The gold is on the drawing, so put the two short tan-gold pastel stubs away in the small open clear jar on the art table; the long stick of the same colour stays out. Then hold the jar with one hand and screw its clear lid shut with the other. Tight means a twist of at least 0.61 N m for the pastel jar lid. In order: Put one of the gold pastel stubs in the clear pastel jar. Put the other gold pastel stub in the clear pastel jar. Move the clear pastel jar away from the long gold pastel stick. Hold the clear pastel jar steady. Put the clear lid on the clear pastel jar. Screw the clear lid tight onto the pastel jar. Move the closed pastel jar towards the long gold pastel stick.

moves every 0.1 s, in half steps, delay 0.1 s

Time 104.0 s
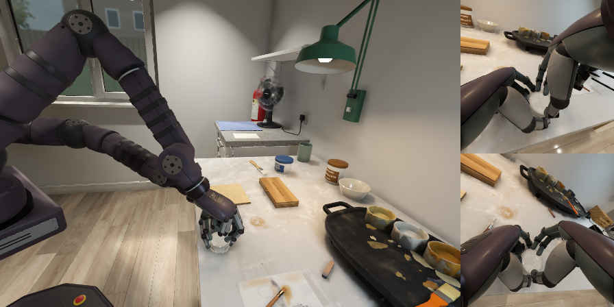C522 R498610365501600501598499481035t502516637i526569639m506563637r491536558l477536552e415486388 L498615365517564425402500478029t515489639i516427641m507462566r491464558l477464552e375556417

Lt503475496
hold
hold
R489536498501520504500
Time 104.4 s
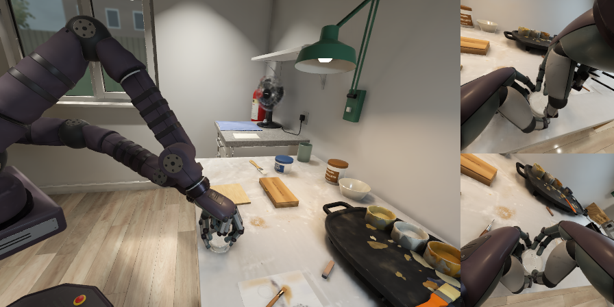C522 R498610365502600500598498478035t501516637i526569639m506563637r491536558l477536552e415488391 L498615365517564425402500478029t515488639i516427641m507462566r491464558l477464552e375556418

R488536500501532504500
R488536502500540502500
R488534500500532502500
hold
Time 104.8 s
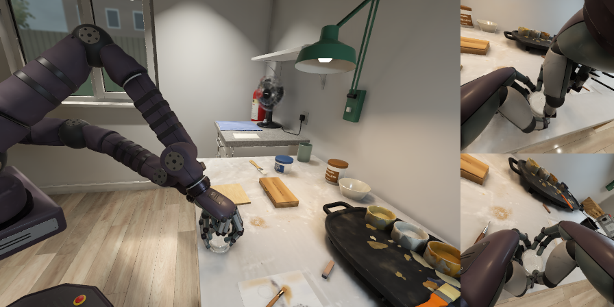C522 R498610365502600500595499468034t499517637i526569639m506563637r491536558l477536552e412492398 L498615365517564425402500478029t515489639i516427641m507462566r491464558l477464552e375556418

R489534498501512504500t517513500i497493500m500500501
Ri497494500
Rm500501501
hold
